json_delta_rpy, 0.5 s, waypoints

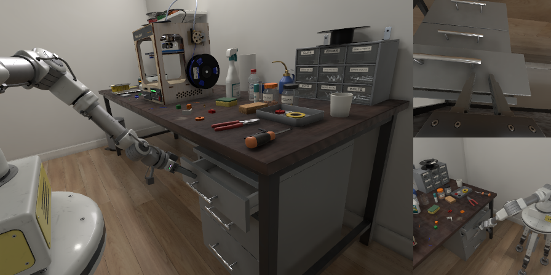R 300 -515 57, 0 -75 -66, 100 0 0, 30. Camera -417 -159 490, 80 -50 -34, -55 -83 -8

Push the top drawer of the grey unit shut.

{"arm": {"position": {"x": -0.1, "y": -62.2, "z": 0.0}, "rotation": {"roll": -0.7, "pitch": -0.2, "yaw": 0.0}}}
